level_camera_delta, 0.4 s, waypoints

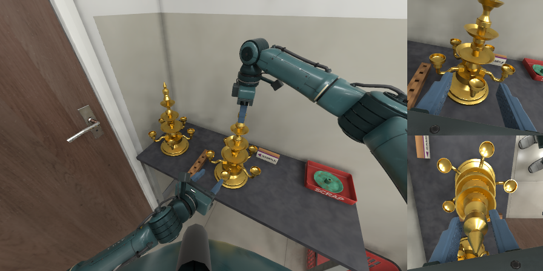R 138 309 468, 0 100 0, -26 0 -97, 39. L 24 451 303, 54 28 79, 83 0 -56, 62. Base. Camera 663, 0 65 76, 100 0 0

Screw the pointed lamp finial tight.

R500499500500396500500 L500500500500500500500 B500500500
